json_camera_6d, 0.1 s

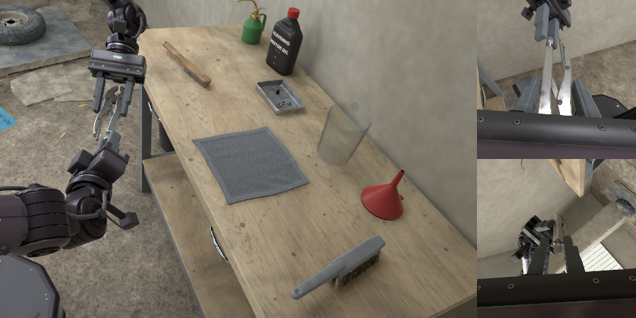R -247 -33 755, -3 -62 79, -73 55 40, 19. L -267 -106 822, -10 96 -24, -99 -13 -10, 45. Camera 1600, 17 -71 -68
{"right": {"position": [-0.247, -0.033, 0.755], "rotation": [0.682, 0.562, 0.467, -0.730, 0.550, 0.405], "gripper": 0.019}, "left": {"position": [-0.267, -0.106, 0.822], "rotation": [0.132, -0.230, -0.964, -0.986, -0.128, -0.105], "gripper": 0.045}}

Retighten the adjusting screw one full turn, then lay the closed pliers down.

{"right": {"position": [-0.246, -0.035, 0.755], "rotation": [0.935, 0.263, 0.236, -0.353, 0.742, 0.570], "gripper": 0.019}, "left": {"position": [-0.267, -0.106, 0.821], "rotation": [0.132, -0.231, -0.964, -0.986, -0.128, -0.105], "gripper": 0.038}}
